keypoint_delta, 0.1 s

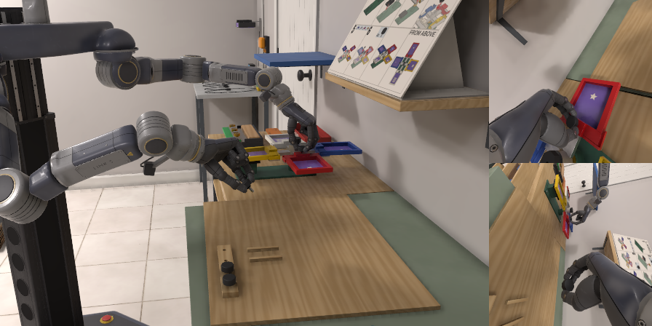R -7 360 980, 69 72 -10, 33 -19 92, 18, tips 15 29 124, 24 62 125, 7 63 125, -10 43 56, -22 42 51. L 169 409 1425, 0 100 -1, -91 1 42, 17, tips 13 -31 124, 24 -62 125, 7 -64 125, -10 -43 56, -22 -42 51. Base. Camera 517, -1 31 95, 100 2 0

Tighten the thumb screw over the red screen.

R500500500505497514495502487t502514496i498491497m500496499r500500500l501499500 L513501503513499491487499511t499482494i498507498m500510496r500500500l500500500 B500500500
